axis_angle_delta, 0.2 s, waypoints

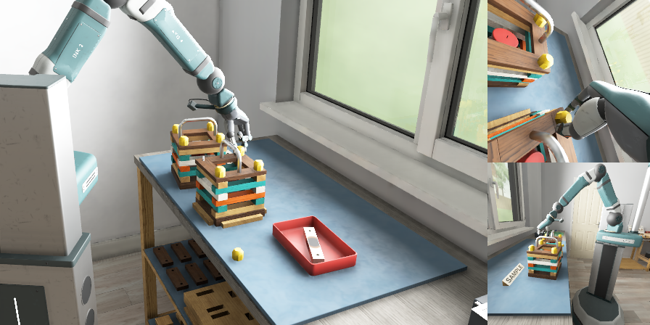R 372 -449 174, -23 -16 -96, 84 -53 -11, 13, tips 15 27 125, 15 66 126, 7 44 74. Base. Camera -1036 -507 714, 92 3 -38, 4 -100 3

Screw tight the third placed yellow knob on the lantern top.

position: 0.0 -0.1 0.0; rotation: 0.40 -0.33 -0.86 16.9; gripper: 0.0; thumb: 0.0 1.2 -0.3; index: 0.2 -1.2 -0.3; middle: 0.0 0.0 -0.1
base: 0.0 0.0 0.0
